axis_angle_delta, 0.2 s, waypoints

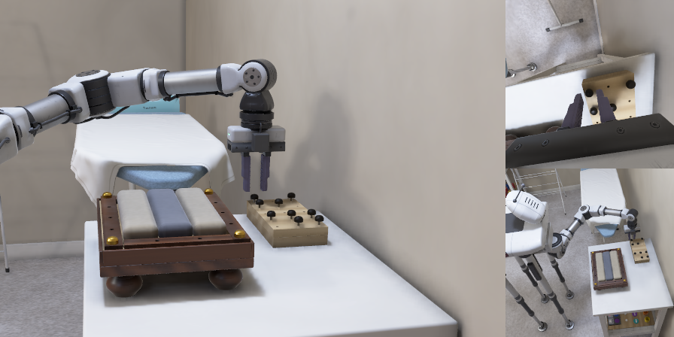R 791 105 72, 0 0 -100, 100 0 0, 26. Base. Camera 464 -1185 384, 24 95 -20, 97 -24 2

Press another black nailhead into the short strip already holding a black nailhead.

position: 0.0 0.0 0.0; rotation: 0.92 -0.35 0.19 0.1
